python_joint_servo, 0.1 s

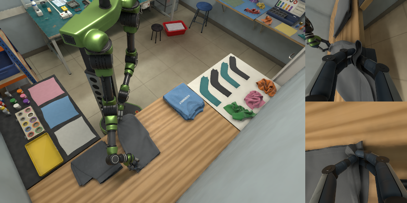R joints 66 15 62 56 -90 42, 410 -601 818, 48 -9 -87, -53 -83 -20, 0, tips 0 -6 142, 12 7 144, -12 8 145. L joints -82 -4 82 12 -56 12, 141 -281 820, 19 -85 -49, -41 39 -83, 0, tips 0 3 141, 12 -9 145, -12 -8 145. Torso joints 728. Base. Camera 525 -842 2160, -10 53 -84, 96 29 7
right.servo_j([1.153, 0.256, 1.077, 0.986, -1.572, 0.725])
right.gripper.move(0.000)
right.move_thumb(0.000, -0.006, 0.142)
right.move_index(0.012, 0.007, 0.144)
right.move_middle(-0.012, 0.008, 0.145)
left.servo_j([-1.437, -0.065, 1.435, 0.201, -0.979, 0.217])
left.gripper.move(0.000)
left.move_thumb(0.000, 0.003, 0.141)
left.move_index(0.012, -0.009, 0.145)
left.move_middle(-0.012, -0.008, 0.145)
torso.move(0.728)
base.move(0.000, 0.000, 0.000)

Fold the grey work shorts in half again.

right.servo_j([1.161, 0.269, 1.044, 0.986, -1.571, 0.707])
right.move_thumb(0.000, 0.009, 0.134)
right.move_index(0.012, -0.006, 0.138)
right.move_middle(-0.012, -0.006, 0.138)
left.servo_j([-1.442, -0.055, 1.422, 0.187, -0.984, 0.207])
left.move_thumb(0.000, -0.011, 0.133)
left.move_index(0.012, 0.006, 0.138)
left.move_middle(-0.012, 0.006, 0.139)
